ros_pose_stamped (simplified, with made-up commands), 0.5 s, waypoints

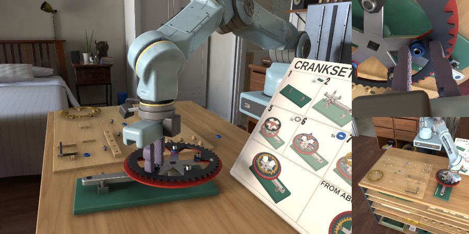R 665 359 909, 0 1 -100, 78 63 1, 22. Base. Camera 822 866 1156, -34 -89 -29, -93 35 1
pose: {position: {x: 0.6649, y: 0.3590, z: 0.9088}, orientation: {x: -0.429, y: -0.903, z: -0.004, w: 0.003}}
gripper: {position: 0.0220}
base: {forward: 0.0000, left: 0.0000, turn_left: 0.000}

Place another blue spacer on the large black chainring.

pose: {position: {x: 0.6632, y: 0.3494, z: 0.9278}, orientation: {x: -0.449, y: -0.894, z: -0.005, w: 0.002}}
base: {forward: 0.0001, left: 0.0002, turn_left: 0.000}
